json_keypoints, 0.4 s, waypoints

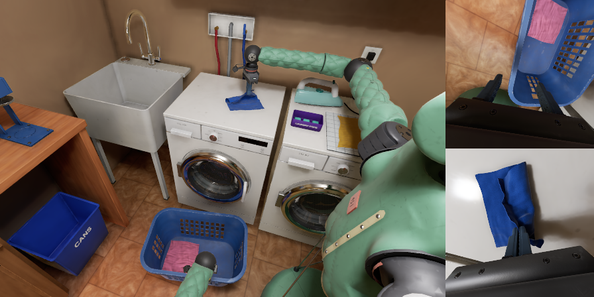R 650 -716 917, 0 1 -100, 62 -78 -1, 2. L 544 61 390, 4 -19 -98, 27 -94 20, 71. Camera 365 422 1549, 26 -69 -68, -93 -38 3
{"right": {"points": [650.6, -717.3, 1037.0, 643.2, -707.9, 917.1, 656.8, -724.9, 916.9]}, "left": {"points": [539.0, 83.8, 507.5, 555.7, 17.7, 398.8, 531.4, 103.5, 380.9]}}

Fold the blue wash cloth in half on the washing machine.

{"right": {"points": [690.0, -779.8, 1022.1, 683.9, -771.6, 902.1, 695.5, -787.9, 902.1]}, "left": {"points": [539.0, 84.0, 507.4, 555.8, 17.7, 398.8, 531.5, 103.5, 380.8]}}
